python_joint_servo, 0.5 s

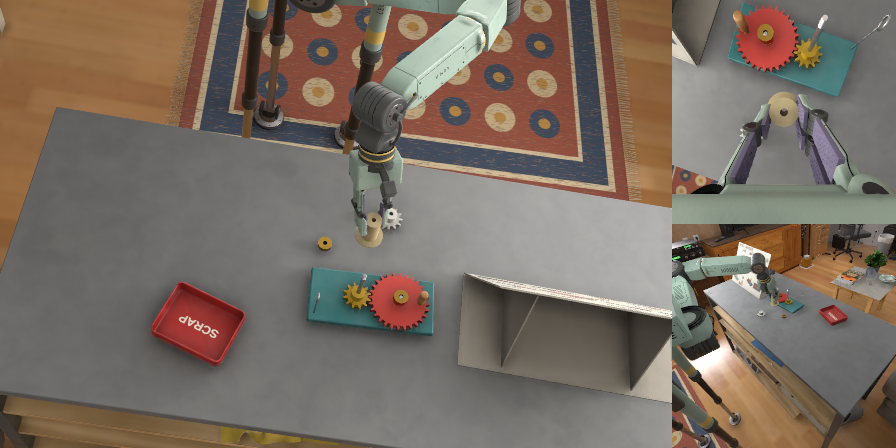R joints -90 107 82 119 90 78 -60, 668 233 119, 31 18 -93, 47 -88 -1, 30. Torso joints 618. Base. Camera 1463 173 1461, -50 0 -87, -23 96 13
arm.servo_j([-1.564, 1.866, 1.430, 2.078, 1.569, 1.367, -1.053])
arm.gripper.move(0.030)
torso.move(0.618)
base.move(0.000, 0.000, 0.000)

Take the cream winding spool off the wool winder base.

arm.servo_j([-1.572, 1.797, 1.562, 2.147, 1.708, 1.294, -1.118])
arm.gripper.move(0.020)
